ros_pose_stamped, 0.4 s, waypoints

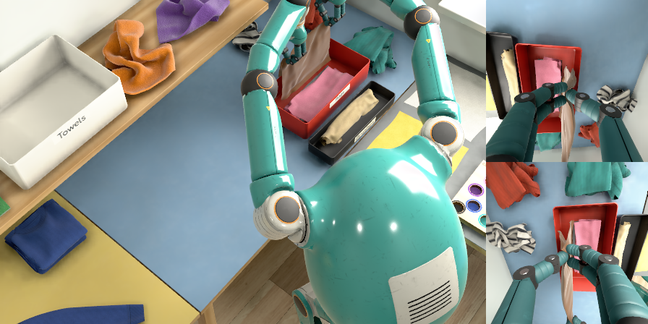R 672 -262 246, 8 4 -100, -92 -37 -9, 0, tips 0 -7 143, 12 7 145, -12 7 145. L 597 -82 237, 9 3 -100, 92 38 9, 0, tips 0 7 143, 12 -8 145, -12 -8 145. Base. Camera -556 604 1614, 52 -23 -82, -46 -89 -4
right_pose: {position: {x: 0.6722, y: -0.2620, z: 0.2458}, orientation: {x: -0.828, y: 0.559, z: -0.022, w: 0.040}}
right_gripper: {position: 0.0000}
right_thumb: {thumb_x: 0.0000, thumb_y: -0.0067, thumb_z: 0.1434}
right_index: {index_x: 0.0115, index_y: 0.0066, index_z: 0.1450}
right_middle: {middle_x: -0.0115, middle_y: 0.0070, middle_z: 0.1452}
left_pose: {position: {x: 0.5969, y: -0.0818, z: 0.2374}, orientation: {x: 0.556, y: 0.830, z: 0.038, w: 0.027}}
left_gripper: {position: 0.0000}
left_thumb: {thumb_x: 0.0000, thumb_y: 0.0073, thumb_z: 0.1432}
left_index: {index_x: 0.0115, index_y: -0.0075, index_z: 0.1453}
left_middle: {middle_x: -0.0115, middle_y: -0.0075, middle_z: 0.1452}
base: {forward: 0.0000, left: 0.0000, turn_left: 0.000}

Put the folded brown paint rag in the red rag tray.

right_pose: {position: {x: 0.6808, y: -0.2589, z: 0.2425}, orientation: {x: -0.827, y: 0.559, z: -0.032, w: 0.055}}
right_thumb: {thumb_x: 0.0000, thumb_y: -0.0012, thumb_z: 0.1409}
right_index: {index_x: 0.0115, index_y: 0.0025, index_z: 0.1435}
right_middle: {middle_x: -0.0115, middle_y: 0.0015, middle_z: 0.1430}
left_pose: {position: {x: 0.6031, y: -0.0794, z: 0.2337}, orientation: {x: 0.556, y: 0.829, z: 0.051, w: 0.039}}
left_thumb: {thumb_x: 0.0000, thumb_y: 0.0016, thumb_z: 0.1409}
left_index: {index_x: 0.0115, index_y: -0.0025, index_z: 0.1430}
left_middle: {middle_x: -0.0115, middle_y: -0.0033, middle_z: 0.1434}
base: {forward: -0.0002, left: 0.0002, turn_left: 0.000}
